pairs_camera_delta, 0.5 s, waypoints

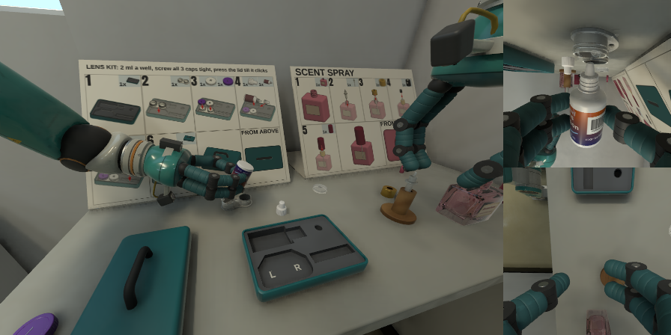R 228 -2 200, 0 90 43, -30 -41 86, 32, tips 0 -25 145, 12 24 147, -12 24 147. L -28 17 310, 96 20 22, -11 -43 89, 26, tips 0 22 145, 12 -21 146, -12 -21 146. Base. Head -14 26. Camera 216, 0 -90 -44

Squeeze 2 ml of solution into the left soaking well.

R: position x=+0 y=+0 z=+0 grip=+1 thumb thumb_x=+0 thumb_y=-1 thumb_z=+0 index index_x=+0 index_y=+0 index_z=+0 middle middle_x=+0 middle_y=+0 middle_z=+0 | L: position x=+0 y=+0 z=+0 grip=-15 thumb thumb_x=+0 thumb_y=-12 thumb_z=-5 index index_x=+0 index_y=+8 index_z=-2 middle middle_x=+0 middle_y=+11 middle_z=-4 | base forward=-1 left=+0 turn_left=+0.0 | head pan=+0.0 tilt=-0.1
